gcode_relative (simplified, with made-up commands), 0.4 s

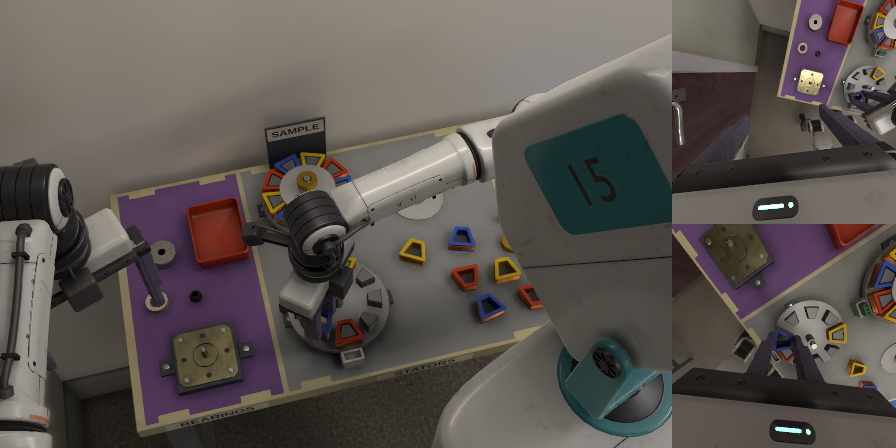R 430 77 68, 0 0 -100, 48 -88 0, 34. L 480 340 284, 0 0 -100, 0 -100 0, 128. Camera -10 344 1140, 44 -30 -85, -57 -82 -1

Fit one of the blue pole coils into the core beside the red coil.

T1 G91 G1 X-0.1 Y0.1 Z-4.7 A-0.1 B0.1 C-0.1 S26.1
T2 G91 G1 X0.0 Y0.1 Z0.0
